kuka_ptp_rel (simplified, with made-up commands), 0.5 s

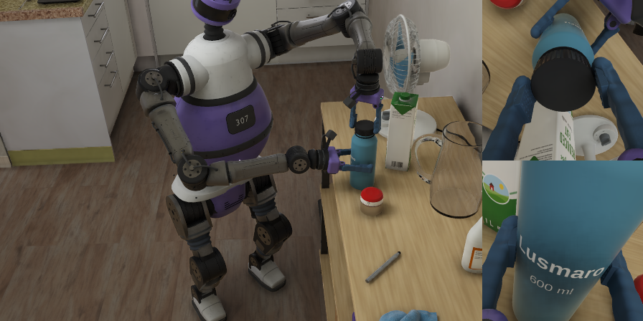R joints 57 9 -70 77 -132 13 7, 602 160 93, 50 86 -13, 86 -50 0, 76. L joints 118 17 -116 61 -58 89 152, 601 155 223, 0 0 -100, -92 -40 0, 58. Torso joints 273. Camera 1632 -931 1176, -69 43 -58, 57 82 -7

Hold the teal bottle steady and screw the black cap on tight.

R: GRIP(67.0)
L: PTP_REL {A1 -2.83, A2 1.16, A3 6.09, A4 0.00, A5 -5.15, A6 2.74, A7 -46.63}
L: GRIP(47.1)
